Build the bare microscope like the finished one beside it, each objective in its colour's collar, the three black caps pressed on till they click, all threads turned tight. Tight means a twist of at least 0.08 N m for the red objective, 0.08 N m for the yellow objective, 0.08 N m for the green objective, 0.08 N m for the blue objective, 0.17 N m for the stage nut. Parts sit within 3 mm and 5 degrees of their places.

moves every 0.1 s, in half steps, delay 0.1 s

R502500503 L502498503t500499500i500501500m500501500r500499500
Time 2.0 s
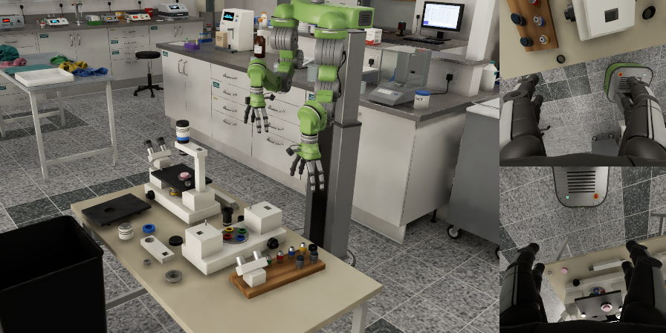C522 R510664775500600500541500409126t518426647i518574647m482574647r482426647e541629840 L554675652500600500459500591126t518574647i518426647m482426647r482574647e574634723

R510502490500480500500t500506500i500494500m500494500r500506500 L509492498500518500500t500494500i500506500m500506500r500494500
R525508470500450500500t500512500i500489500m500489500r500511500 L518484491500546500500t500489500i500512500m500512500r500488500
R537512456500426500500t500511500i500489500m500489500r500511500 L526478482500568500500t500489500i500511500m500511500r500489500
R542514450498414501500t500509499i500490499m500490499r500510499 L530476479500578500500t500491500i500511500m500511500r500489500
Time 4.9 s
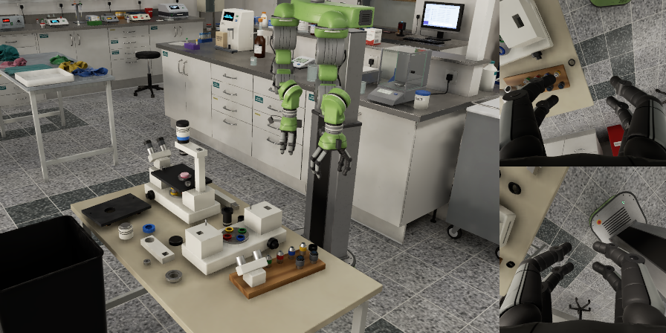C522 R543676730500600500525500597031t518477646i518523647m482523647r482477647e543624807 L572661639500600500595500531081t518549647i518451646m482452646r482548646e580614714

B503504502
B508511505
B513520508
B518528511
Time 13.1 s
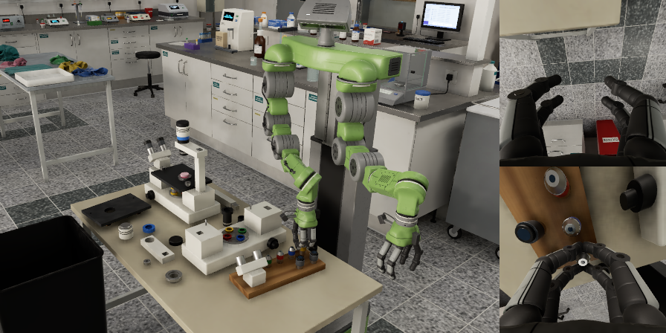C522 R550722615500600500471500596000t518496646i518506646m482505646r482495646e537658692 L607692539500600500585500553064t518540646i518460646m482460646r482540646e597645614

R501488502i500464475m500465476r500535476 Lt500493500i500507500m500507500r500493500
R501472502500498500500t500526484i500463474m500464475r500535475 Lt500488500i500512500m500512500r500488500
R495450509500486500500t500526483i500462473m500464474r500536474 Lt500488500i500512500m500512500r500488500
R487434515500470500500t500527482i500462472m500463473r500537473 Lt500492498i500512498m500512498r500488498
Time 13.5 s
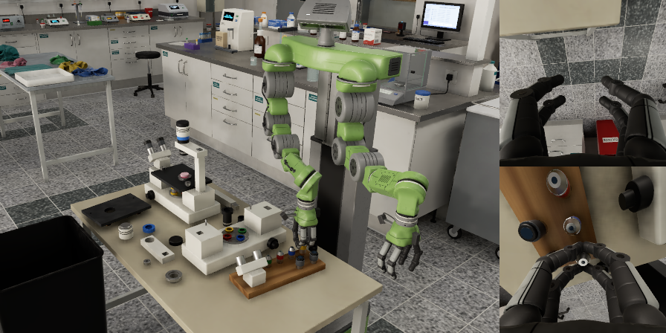C522 R550720615500600500470500596000t519496646i518506646m482505646r482495646e537657692 L607692539500600500585500553051t518533647i518466647m482466646r482534646e597645614

R462422522500454500500t500530480i500458468m500460469r500540469 Lt500499500i500501500m500501500r500499500
R431418522500442500500t500532477i500455463m500457464r500543464 Lt500498500i500503500m500503500r500497500
R403430518502436499500 Lt500483495i500523492m500523492r500477492
R386448510503434501500e462474499 Lt500499500i500501500m500501500r500499500
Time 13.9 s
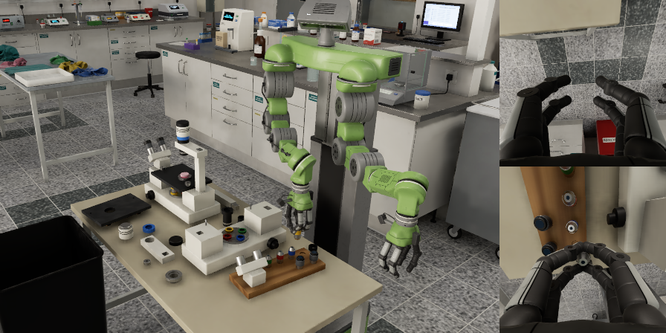C522 R542705618500600499444501583000t519497646i518506646m482504646r482495646e534651695 L608692539500600500585500553036t518526646i518474646m482474646r482526646e597645614

R377468509501434502500e461490496 Li500494502m500494502r500506502
R373480511501436502500e460498498 Lt500509503
R375494524501436502500e460500505
R378506535501436502500e462504513
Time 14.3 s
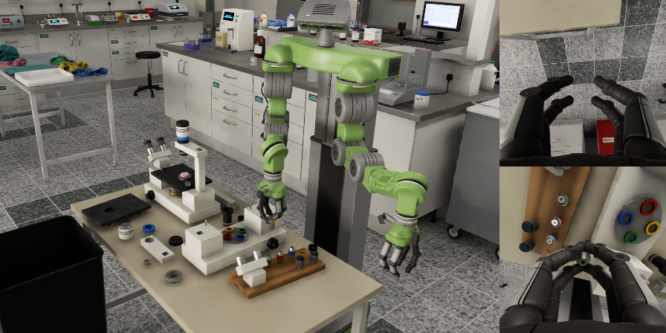C522 R518697620500600500413501549000t519497646i518506646m482504646r482495646e526648696 L607692539500600500585500553032t518524646i518476646m482476646r482524646e597646614

R384514550501448502500e467508524
R393518559501464502500e469518529 Le499498498
R411520560501482502500
R430520554
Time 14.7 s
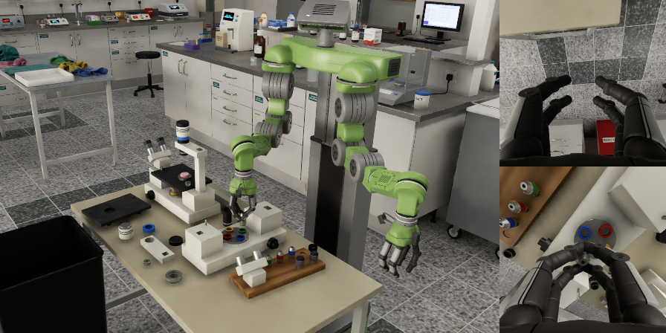C522 R494700629500600500401500515000t519497646i518506646m482504646r482495646e519650701 L607692539500600500585500553035t518525647i518475647m482475647r482525647e597646614

R458510534
R485504516
hold
hold
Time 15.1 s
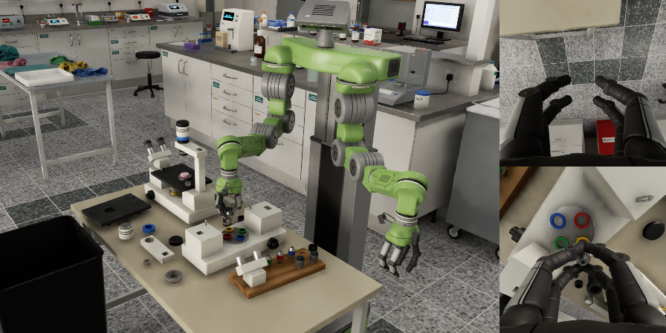C522 R484703636500600500401500513000t519497646i518506646m482504646r482495646e517652705 L607692539500600500585500553035t518525647i518475647m482475647r482525647e597646614

hold
R501502502500490500500
R501508502500482500500
R501510502498478501500
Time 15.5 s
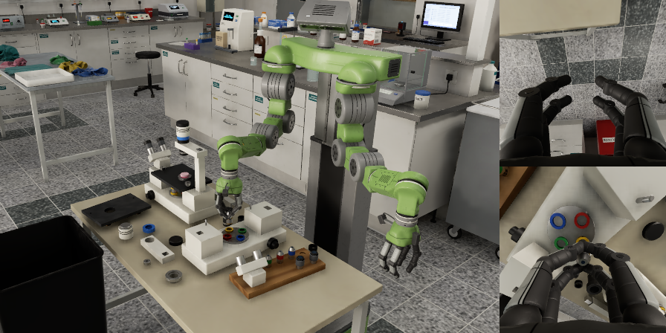C522 R484703636500600500401500510000t519497646i518506646m482504646r482495646e517652705 L607692539500600500585500553035t518525647i518475647m482475647r482525647e597646614

R501510502498480501500
R501512502500486500500
R501516502
R501514502
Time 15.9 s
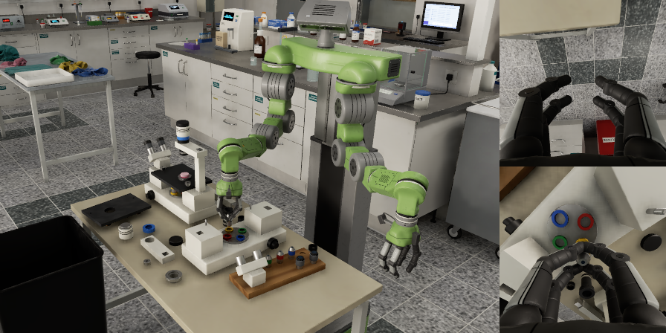C522 R484705636499600500400499497000t519497646i518506646m482504646r482495646e517652705 L607692539500600500585500553035t518525647i518475647m482475647r482525647e597646614

R501512502
R501510502
R502510504
R499506503
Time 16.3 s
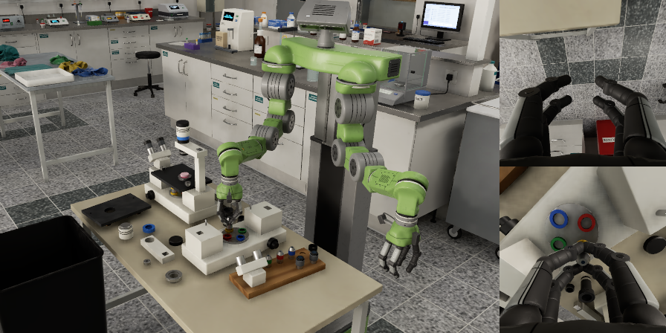C522 R484709636499600501400499496000t519497646i518506646m482504646r482495646e517654705 L607692539500600500585500553035t518525647i518475647m482475647r482525647e597646614

hold
R499500503
hold
hold
R499498503499546498500
